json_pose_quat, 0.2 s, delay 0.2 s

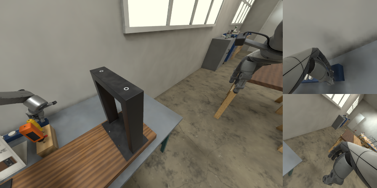R 444 -383 1094, 0 0 -100, 78 -62 0, 62, tips 12 12 134, 25 90 135, 6 90 135, -11 91 131. L 604 732 703, -16 15 -98, -41 -91 -7, 0, tips 18 -39 122, 19 -61 124, 7 -47 73, -11 -43 66. Base. Head -2 37. Camera 141 -3 1291, 79 -3 -61, -4 -100 0
{"right": {"position": [0.444, -0.383, 1.094], "rotation": [0.000, 0.901, 0.434, -0.002], "gripper": 0.062, "thumb": [0.012, 0.012, 0.134], "index": [0.025, 0.090, 0.135], "middle": [0.006, 0.090, 0.135], "ring": [-0.011, 0.091, 0.131]}, "left": {"position": [0.604, 0.732, 0.703], "rotation": [0.055, -0.972, 0.207, 0.094], "gripper": 0.000, "thumb": [0.018, -0.039, 0.122], "index": [0.019, -0.061, 0.124], "middle": [0.007, -0.047, 0.073], "ring": [-0.011, -0.043, 0.066]}, "base": [0.000, 0.000, 0.000], "head": [-0.036, 0.652]}

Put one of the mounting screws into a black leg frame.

{"right": {"index": [0.025, 0.091, 0.135], "ring": [-0.011, 0.090, 0.131]}, "left": {"position": [0.603, 0.731, 0.725], "rotation": [0.054, -0.973, 0.206, 0.093], "thumb": [0.018, -0.044, 0.121], "index": [0.020, -0.057, 0.122], "middle": [0.007, -0.047, 0.070], "ring": [-0.011, -0.044, 0.063]}}
